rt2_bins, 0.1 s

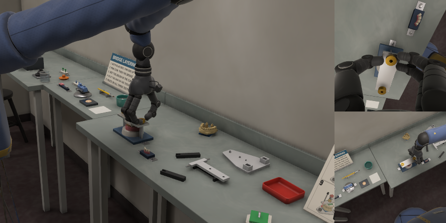R 623 -160 901, 0 0 -100, -97 -25 0, 29, tips 0 -27 159, 15 25 161, -15 25 160. Camera -23 -1300 1413, 52 78 -34, 84 -54 4

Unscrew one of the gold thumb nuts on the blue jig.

0 128 128 128 128 127 91 206 128 128 128 128 128 128 128 128 128
